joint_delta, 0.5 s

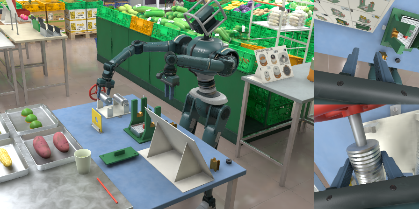R joints 89 39 -107 61 -90 61 117, 634 -323 964, 26 -2 -97, -97 5 -26, 56. L joints 106 41 -94 70 -81 100 27, 555 293 1164, 0 1 -100, -5 -100 -1, 31. Torso joints 479. Base. Camera 1632 1635 1861, -55 -74 -40, -81 59 3

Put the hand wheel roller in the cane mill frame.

R546508506553493542540490 L500507501509500499502500 B500500500
